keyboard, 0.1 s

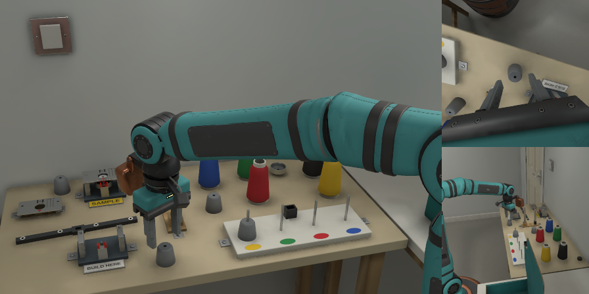R -110 665 866, 0 100 0, -71 0 -71, 54. Camera 734, 1 47 88, 100 -1 0

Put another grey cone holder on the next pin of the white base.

> f5
